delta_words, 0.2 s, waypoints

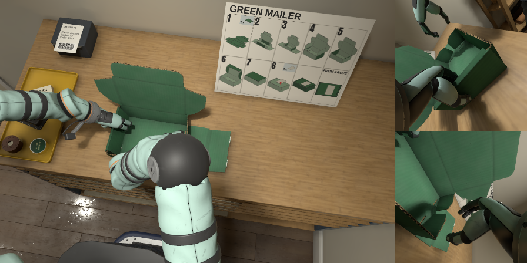R -51 838 250, 51 86 -2, 31 -16 94, 50, tips 13 8 104, 18 70 105, 3 71 105. L -250 914 351, 1 99 14, -100 0 8, 19, tips 12 -25 104, 18 -56 105, 4 -57 105. Base. Camera 950, 0 94 35, 100 0 0

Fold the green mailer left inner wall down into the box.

R left 1 down 1 ccw 1 open 12t500490499i500512498m500507499 L right 1 close 1t500499499i500500501m500501500 B500499500
